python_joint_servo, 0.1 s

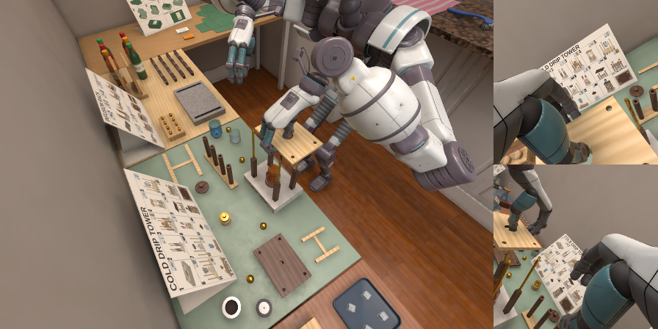R joints 131 51 -75 131 66 -64 53, 631 -19 393, 28 19 -94, 77 54 34, 60, tips 22 17 153, 33 98 155, 9 99 154. L joints 101 53 -41 119 63 -103 49, 690 250 343, 0 0 -100, -100 1 0, 39, tips 22 -28 153, 30 -87 155, 6 -87 154. Torso joints 389. Base. Camera 1012 571 861, -31 -48 -82, -81 59 -4
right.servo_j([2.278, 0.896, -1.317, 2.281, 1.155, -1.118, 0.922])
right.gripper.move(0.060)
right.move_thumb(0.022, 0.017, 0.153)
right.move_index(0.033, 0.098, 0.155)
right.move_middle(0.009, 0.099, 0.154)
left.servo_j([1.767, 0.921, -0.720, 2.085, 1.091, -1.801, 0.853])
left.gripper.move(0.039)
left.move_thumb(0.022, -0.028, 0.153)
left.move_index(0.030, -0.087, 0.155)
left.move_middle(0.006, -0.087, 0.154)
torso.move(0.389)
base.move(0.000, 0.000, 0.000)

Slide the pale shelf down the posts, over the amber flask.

right.servo_j([2.283, 0.894, -1.314, 2.281, 1.158, -1.121, 0.924])
right.gripper.move(0.061)
right.move_index(0.034, 0.097, 0.155)
left.servo_j([1.815, 0.874, -0.789, 2.069, 1.080, -1.806, 0.892])
left.gripper.move(0.024)
left.move_thumb(0.024, -0.050, 0.148)
left.move_index(0.030, -0.072, 0.151)
left.move_middle(0.006, -0.080, 0.152)
torso.move(0.388)
